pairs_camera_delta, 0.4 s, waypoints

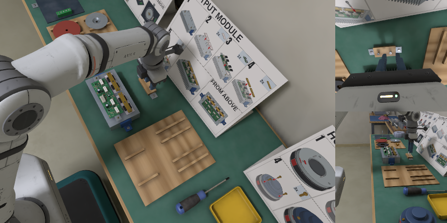R -60 -102 777, -11 39 91, 51 81 -29, 25. Camera 1581, 11 -40 -91

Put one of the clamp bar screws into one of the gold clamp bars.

position x=-2 y=+7 z=+22
